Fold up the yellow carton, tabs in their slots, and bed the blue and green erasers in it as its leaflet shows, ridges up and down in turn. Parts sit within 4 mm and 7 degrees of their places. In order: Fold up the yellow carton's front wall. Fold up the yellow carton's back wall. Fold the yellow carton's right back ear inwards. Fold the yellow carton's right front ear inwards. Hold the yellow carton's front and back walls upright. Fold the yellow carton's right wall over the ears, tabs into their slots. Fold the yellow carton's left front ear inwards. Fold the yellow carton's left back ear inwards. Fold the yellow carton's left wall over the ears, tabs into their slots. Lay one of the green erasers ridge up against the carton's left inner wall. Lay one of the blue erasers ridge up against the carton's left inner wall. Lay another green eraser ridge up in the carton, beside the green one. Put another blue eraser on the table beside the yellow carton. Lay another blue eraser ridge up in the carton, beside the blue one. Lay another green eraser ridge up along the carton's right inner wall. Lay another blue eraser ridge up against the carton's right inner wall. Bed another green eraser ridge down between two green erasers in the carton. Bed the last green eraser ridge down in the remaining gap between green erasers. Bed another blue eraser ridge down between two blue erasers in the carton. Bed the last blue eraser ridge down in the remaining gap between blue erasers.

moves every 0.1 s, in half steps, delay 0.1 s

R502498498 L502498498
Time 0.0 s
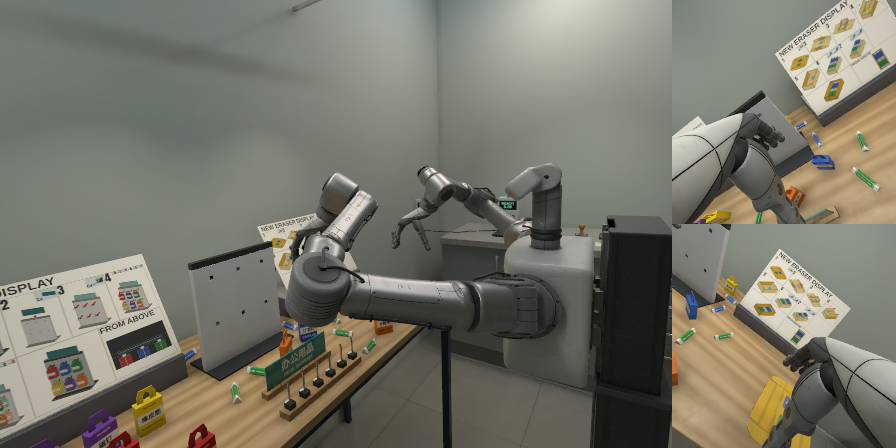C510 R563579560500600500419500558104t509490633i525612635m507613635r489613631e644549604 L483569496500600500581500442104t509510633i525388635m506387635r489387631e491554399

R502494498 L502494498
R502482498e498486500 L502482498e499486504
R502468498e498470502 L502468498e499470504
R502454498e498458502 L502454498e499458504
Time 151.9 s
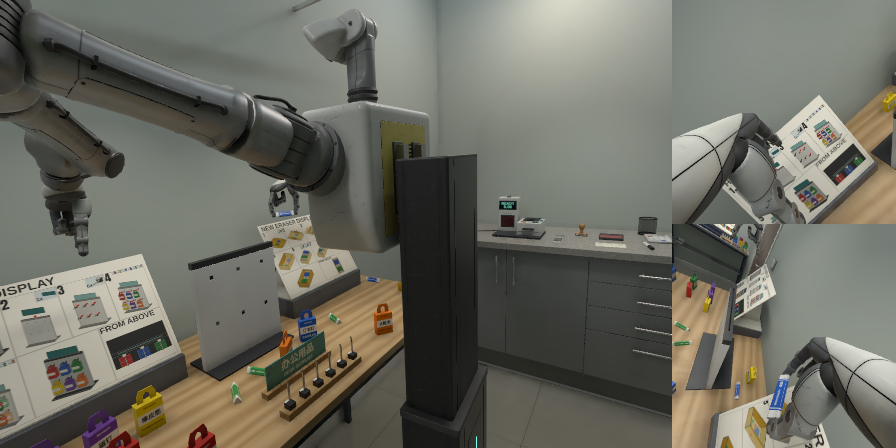C510 R459541573500600500403500476042t512511634i517589635m507548567r489547560e571486596 L364534444500600500564500423068t509506634i516391635m507453580r489457571e413463344

Rt500511499 B503499427
Rt500511499 B503499433
Rt500510499 B502499441
Rt500510499 B502499450
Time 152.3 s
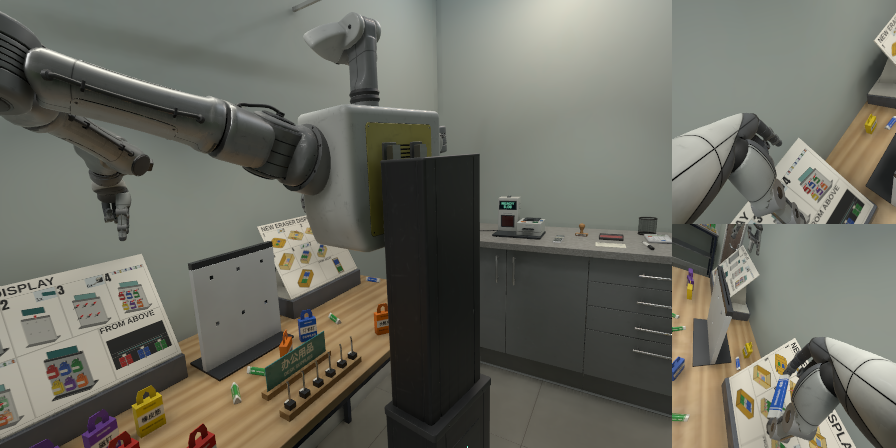C510 R485541585500600500400500495042t512511634i517589635m507548567r489547560e599486586 L367534477500600500548500412068t509506634i516391635m507453580r489457571e396463369

Rt500511500 B502499459
Rt500511500 B501499470
Rt500511500 B500500481
Rt500511499
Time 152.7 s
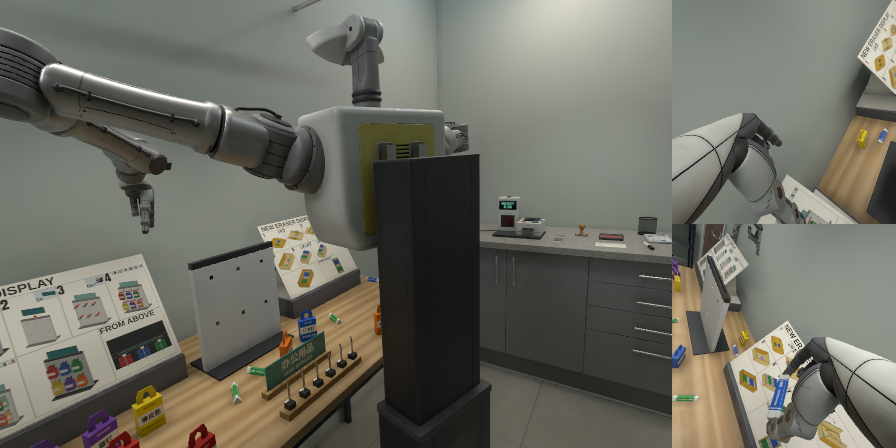C510 R499542589500600500400500504042t512511634i517589635m507548567r489547560e612486579 L371534493500600500540500408068t509506634i516391635m507453580r489457571e390463382

Rt500511499
Rt500511499
Rt500510499
Rt500510499
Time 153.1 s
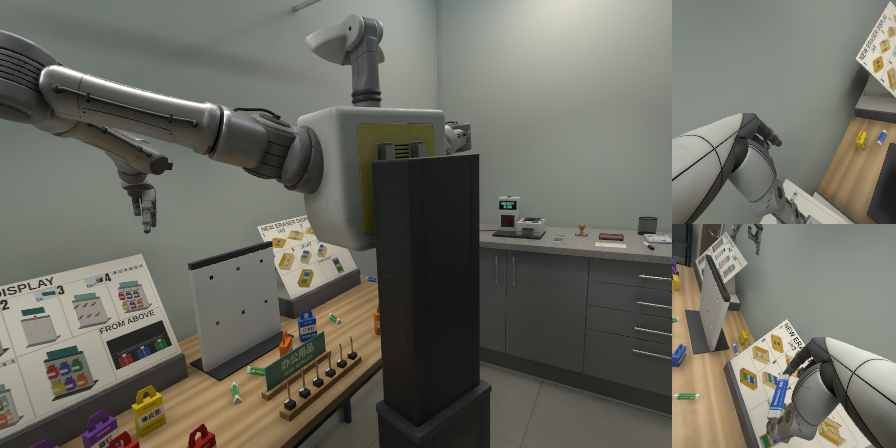C510 R499541589500600500400500504042t512511634i517589635m507548567r489547560e612486579 L371534493500600500540500408068t509506634i516391635m507453580r489457571e389463383

Rt500511500
Rt500511500
Rt500511500
Rt500511499
Rt500511499
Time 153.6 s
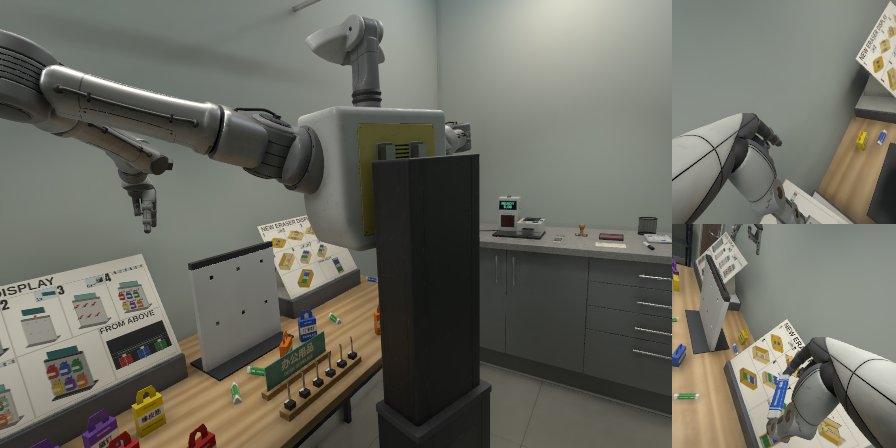C510 R499541589500600500400500504042t512511634i517589635m507548567r489547560e612486579 L371534493500600500540500408068t509506634i516391635m507453580r489457571e389463382

Rt500511499
Rt500511499 L514492512500508500500t500496500i500503500
Rt500510499 L537480536500520498500t500497501i500502501
Rt500510499 L563476563499536496500t500492501i500506501m500500498r500500499
Rt500511500 L582482582499546494500t500499500i500502500m500500501r500500501
